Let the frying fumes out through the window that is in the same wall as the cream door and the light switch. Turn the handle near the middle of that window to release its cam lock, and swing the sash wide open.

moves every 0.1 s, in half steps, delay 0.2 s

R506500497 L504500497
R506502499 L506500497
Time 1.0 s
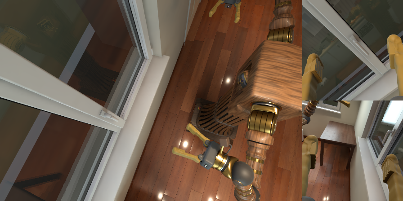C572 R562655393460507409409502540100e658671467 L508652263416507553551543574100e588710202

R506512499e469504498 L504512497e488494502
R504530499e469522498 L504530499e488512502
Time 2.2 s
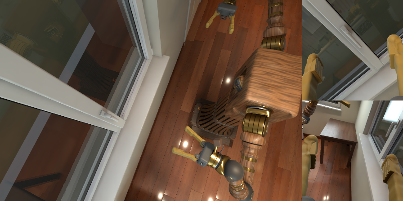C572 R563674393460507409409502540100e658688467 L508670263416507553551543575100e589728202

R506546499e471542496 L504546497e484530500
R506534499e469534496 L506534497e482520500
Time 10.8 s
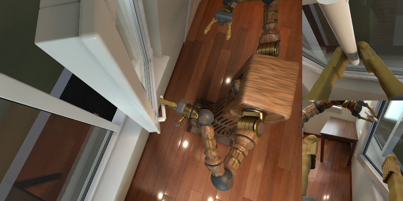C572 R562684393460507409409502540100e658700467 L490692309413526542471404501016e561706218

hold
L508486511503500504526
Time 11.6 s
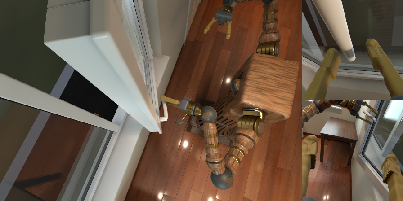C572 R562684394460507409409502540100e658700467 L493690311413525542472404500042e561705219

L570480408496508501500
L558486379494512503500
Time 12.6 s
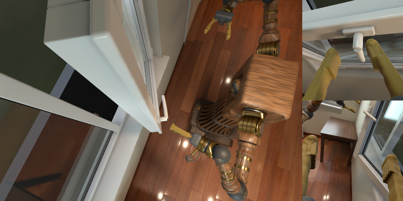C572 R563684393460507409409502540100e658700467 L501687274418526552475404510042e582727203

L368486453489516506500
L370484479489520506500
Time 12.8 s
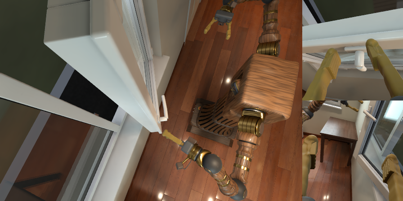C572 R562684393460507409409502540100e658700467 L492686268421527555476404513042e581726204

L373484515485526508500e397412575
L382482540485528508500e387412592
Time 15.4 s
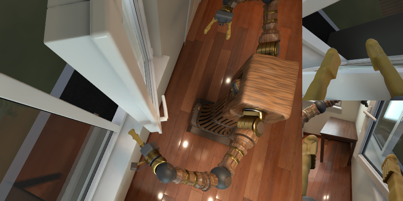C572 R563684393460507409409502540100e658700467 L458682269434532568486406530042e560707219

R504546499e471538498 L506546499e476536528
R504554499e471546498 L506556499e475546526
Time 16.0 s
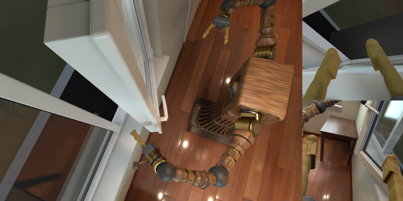C572 R563695394460507409409502540100e658710467 L458692269434532568486406531042e560717219

R504558499e471548498 L506556501e475548526
R504556499e471548498 L506556499e475548526
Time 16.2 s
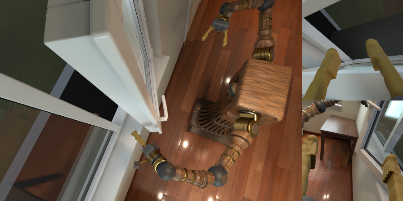C572 R563700393460507409409502540100e658715467 L458698269434532568486406531042e560722219

R504554499e471548498 L506556499e475548526
R504556499e473550498 L506558499e475548526
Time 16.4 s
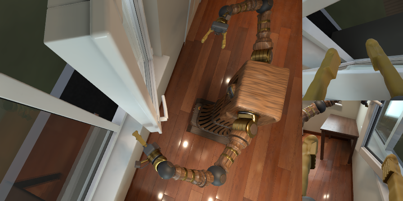C572 R563705393460507409409502540100e658720467 L458703269434532568486406530042e560727219

R504558499e473552498 L506558499e475550526
R504560499e473554498 L504560499e475552526
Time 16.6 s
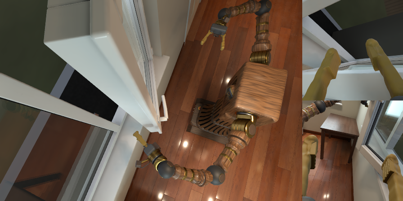C572 R563709393460507409409502540100e658724467 L458707269434532568486406530042e560731219

R504562499e474556500 L504562499e475554526
R504560499e474554500 L504560501e475552526
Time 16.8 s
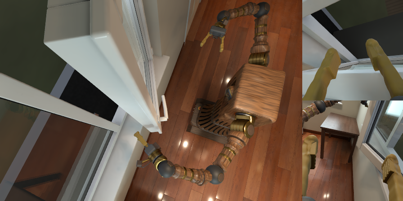C572 R563714393460507409409502540100e658729467 L458712269434532568486406531042e560736219

R506558499e474552500 L506558499e477550523
R506554499e474548500 L506554499e477548523
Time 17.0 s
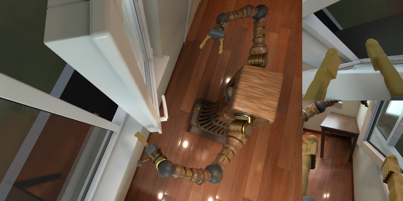C572 R562719393460507409409502540100e657734467 L458717269434532568486406531042e560741219

R506550497e473544498 L506550499e477544523
R504550497e473544498 L506550499e477544525
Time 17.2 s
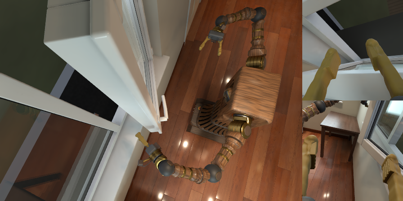C572 R562723393460507409409502540100e657738467 L458721269434532568486406531042e560745219

R504554497e473548498 L504556499e477548525
R504560499e473552498 L504560499e477552523
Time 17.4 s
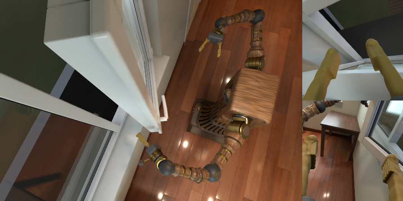C572 R563728393460507409409502540100e657743467 L458725269434532568486406530042e560750219

R504560499e476554499 L504560499e477552523
R504560499e476554499 L506560499e479552521
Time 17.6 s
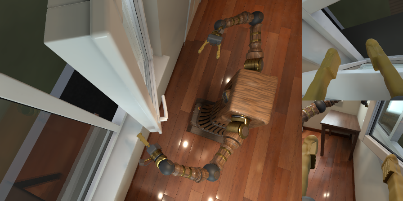C572 R563732393460507409409502540100e657747467 L458730269434532568486406531042e560754219

R504556499e476552499 L506556499e479550523
R504558499e476552499 L506558499e479552523
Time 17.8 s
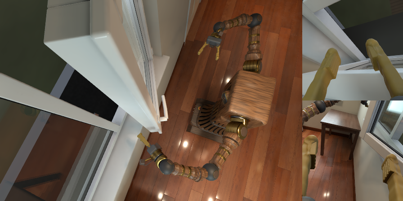C572 R563737393460507409409502540100e657751467 L458734269434532568486406531042e560758219

R504558499e476552499 L504558501e479552523
R504556499e476550499 L504556501e477550523
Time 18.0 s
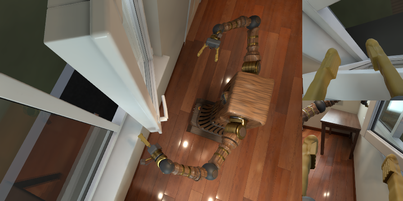C572 R563741393460507409409502540100e657756467 L458739269434532568486406531042e560763219

R504554499e476550499 L504556501e479548521
R504554499e476548499 L506554499e479548521
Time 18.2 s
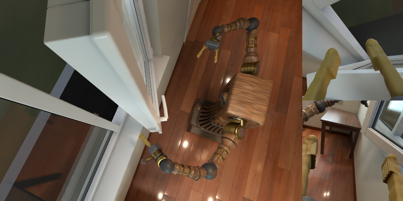C572 R563746393460507409409502540100e657761467 L458744269434532568486406530042e560768219

R504552499e475546497 L506552499e479546523
R504556499e477550497 L504556499e479550521
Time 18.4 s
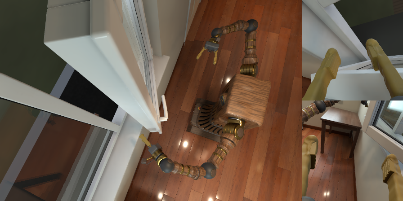C572 R563750393460507409409502540100e657765467 L458748269434532568486406530042e559772219

R504556499e476552499 L504556499e479550523
R504556499e476552499 L504556499e479550521
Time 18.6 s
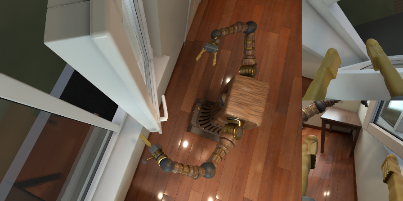C572 R563754393460507409409502540100e657769467 L458752269434532568486406530042e559776219

R504554499e476550499 L504554499e481550521
R504552497e478548499 L504552499e481548521
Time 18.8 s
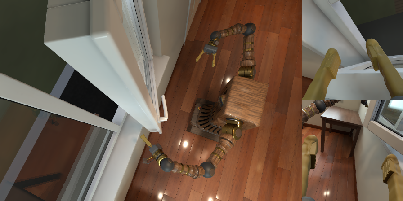C572 R563759393460507409409502540100e657774467 L458757269434532568486406531042e559780219

R504552497e478548499 L504554499e481548521
R504550497e477546497 L504552499e481546521
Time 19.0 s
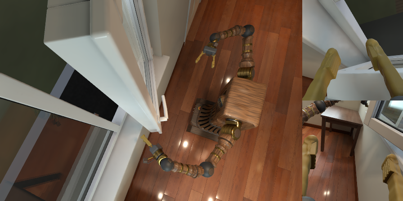C572 R563763393460507409409502540100e657778467 L458761269434532568486406530042e559785219

R504546499e477546497 L506546499e479544523
R504538499e477540497 L506536499e477538525
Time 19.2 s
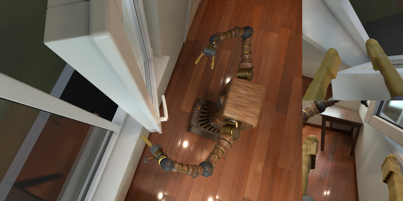C572 R563767393460507409409502540100e657782467 L458765269434532568486406530042e559789219

R504528499e477528497 L506526501e479528525
R504516499e477514497 L504516501
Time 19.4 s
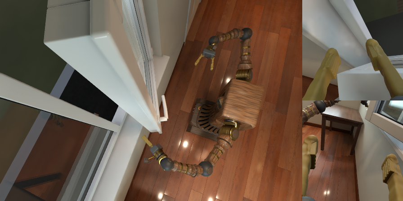C572 R563771393460507409409502540100e657786467 L458769269434532568486406530042e559793220

hold
hold
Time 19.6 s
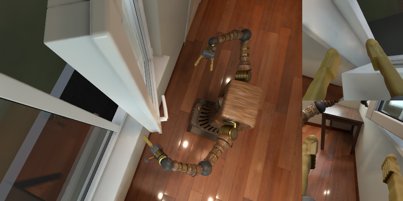C572 R563774393460507409409502541100e657790467 L458772269434532568486406530042e559796220

hold
hold
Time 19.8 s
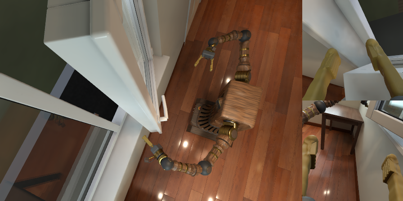C572 R563775393460507409409502540100e657791467 L458773269434532568486406530042e559797220

L500502512498504500500
L496504527494510501500
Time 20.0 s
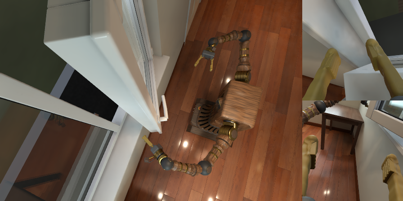C572 R563775393460507409409502540100e657791467 L458773269434532568486406530042e559797220

L493506549490518503500
R502500500 L498506563487524506500
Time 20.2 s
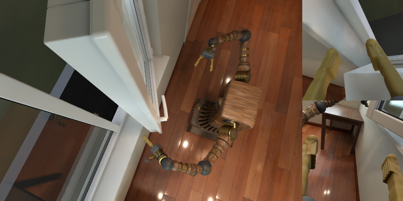C572 R563775393460507409409502540100e657791467 L458773269434532568486406531042e559797220

L520506560485526508500
L549504548487526508500
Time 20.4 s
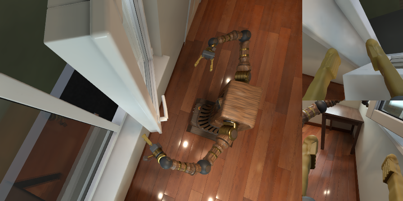C572 R563775393460507409409502540100e657791467 L457773272437533570488406533042e557796222

L577502532489522508500
L595500517491520507500
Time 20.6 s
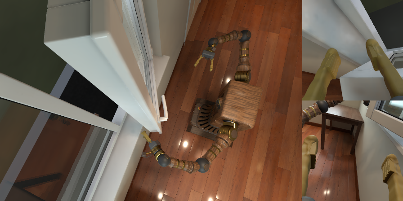C572 R563775393460507409409502540100e657791467 L457774277441535573492408538042e555795225

L611500513489522508500
L622500518487522510500
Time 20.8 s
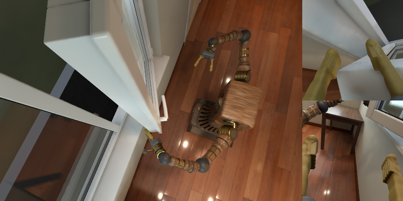C572 R563775394460507409409502540100e657791467 L461774280445536575496409541043e556796224

L630500519485526512500
L637500516486528514500
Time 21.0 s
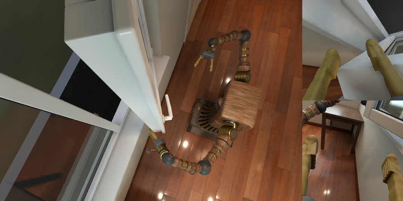C572 R563775393460507409409502540100e657791467 L469774281448537577500410543042e559797220

L646498518484532516500
L651498524484534518500
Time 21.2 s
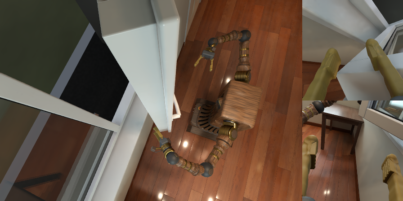C572 R562775394460507409409502540100e657791467 L478774283452538579505411546042e562800216

L653500530482536519500
L656500535483538521500
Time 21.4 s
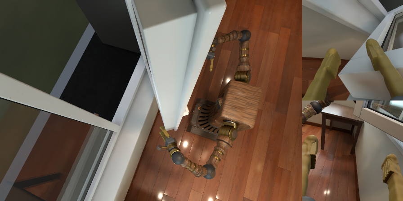C572 R562775393460507409409502540100e657791467 L488774284457539581513414549042e566802213

L655500543483538521500
L654500550483538521500
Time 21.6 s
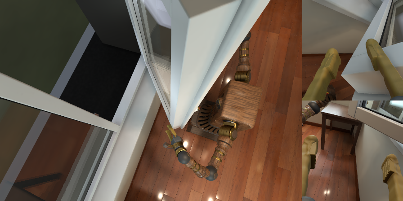C572 R563775393460507409409502540100e657791467 L500774286462541583521417551042e569804211

L649500556485538522500
L646500563485536522500
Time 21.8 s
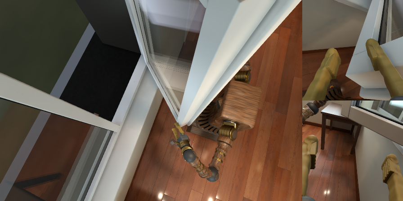C572 R563775393460507409409502540100e657791467 L511774290468543584531421553042e571805209

L644500567485536522500
L641500574485534522500
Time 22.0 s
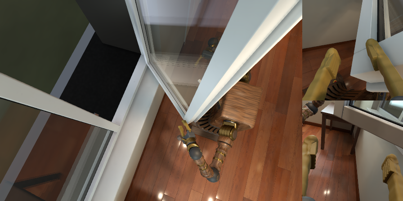C572 R563775393460507409409502540100e657791467 L523774294473545585541425553042e573806208

L634500579485534522500
L626500582487532522500
